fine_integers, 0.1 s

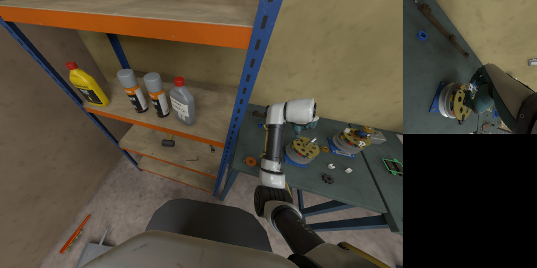R 501 -360 131, -20 -40 -89, 90 -43 -1, 7, tips 18 31 107, 18 61 108, 7 45 63, -10 42 56, -22 41 51. Base. Head 9 51. Camera 81 9 604, 60 10 -79, 15 -99 -1
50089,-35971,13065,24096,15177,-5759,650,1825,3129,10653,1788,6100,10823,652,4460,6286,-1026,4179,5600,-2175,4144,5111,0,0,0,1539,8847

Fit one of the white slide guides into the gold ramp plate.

48980,-36819,11885,25454,13073,-6300,0,1861,3724,10343,1900,5322,10459,651,4462,6277,-1048,4203,5579,-2134,4142,5100,-1,-7,1,1539,8847
